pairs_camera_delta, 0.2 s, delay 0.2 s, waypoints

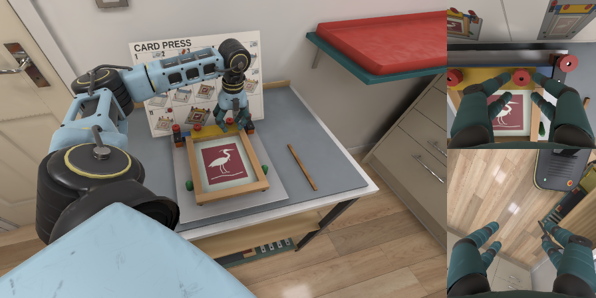R 429 334 217, 0 64 77, -78 -49 40, 70, tips 19 -43 131, 19 43 131, -19 43 131, -19 -43 131. L 25 -82 657, 0 64 76, 98 -17 14, 32, tips 19 24 131, 19 -24 131, -19 -24 131, -19 24 131. Base. Head 46 50. Camera 534, 0 -64 -77

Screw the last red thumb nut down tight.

R: position x=+0 y=+0 z=+0 rotation rx=-0.2 ry=+0.1 rz=+0.1 grip=-1 thumb thumb_x=+0 thumb_y=+0 thumb_z=+0 index index_x=+0 index_y=+0 index_z=+0 middle middle_x=+0 middle_y=+0 middle_z=+0 ring ring_x=+0 ring_y=+0 ring_z=+0 | L: position x=+14 y=-10 z=+8 rotation rx=+0.3 ry=-40.4 rz=-48.2 thumb thumb_x=+0 thumb_y=+0 thumb_z=+0 index index_x=+0 index_y=+0 index_z=+0 middle middle_x=+0 middle_y=+1 middle_z=-1 ring ring_x=+0 ring_y=+0 ring_z=+0 | base forward=+0 left=+0 turn_left=+0.0 | head pan=-0.7 tilt=+0.0
